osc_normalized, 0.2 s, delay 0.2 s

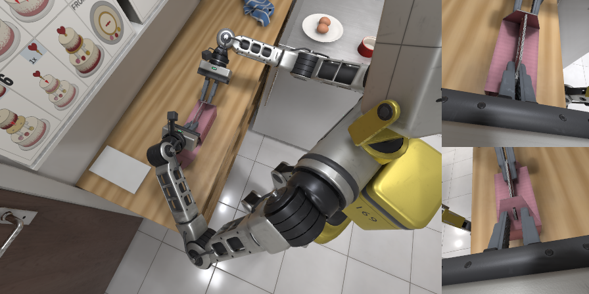R 492 77 102, -32 75 -57, 92 40 0, 18. L 449 174 84, 33 -75 -57, -92 -40 0, 4. Base. Camera 120 350 752, 28 -26 -93, -68 -73 0

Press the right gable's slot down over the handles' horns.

[0.000, 0.000, 0.000, 0.000, 0.000, 0.000, 0.67, 0.000, 0.000, 0.000, 0.000, 0.000, 0.000, 0.88, 0.000, 0.000, 0.000]
